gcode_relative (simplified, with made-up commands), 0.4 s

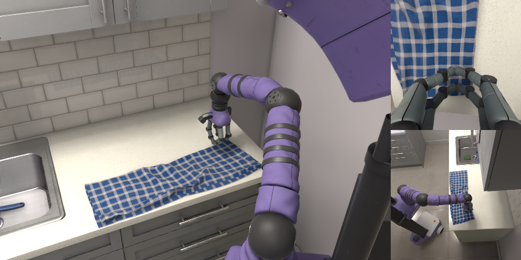R 226 -588 975, 0 1 -100, 66 -75 0, 0, tips 18 -8 145, 18 6 145, -18 7 145, -18 -6 145. Camera 168 629 1860, 10 -82 -57, -99 -12 0

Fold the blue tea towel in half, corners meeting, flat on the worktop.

G91 G1 X-18.6 Y-41.9 Z-36.7 A-0.1 B0.2 C0.6 S4.2
M100 (thumb) 0.0 -2.2 1.8
M100 (index) 0.0 6.6 2.8
M100 (middle) 0.0 5.5 3.3
M100 (ring) 0.0 -6.5 3.3
